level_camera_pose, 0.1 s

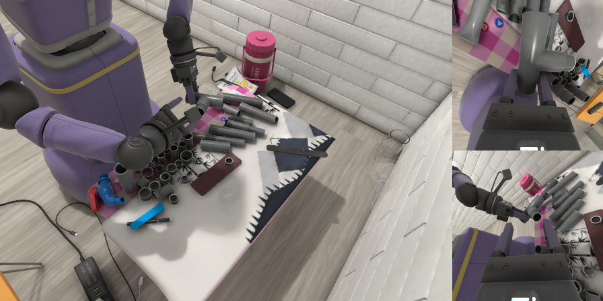R -69 465 467, 43 25 87, 66 58 -49, 51. L -62 542 605, 23 90 -36, -15 -34 -93, 33. Camera 928, 4 79 61, 100 -5 0
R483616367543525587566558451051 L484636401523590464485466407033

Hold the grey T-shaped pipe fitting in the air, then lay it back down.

R485616368542523588564561453051 L485631399522585451484454413000
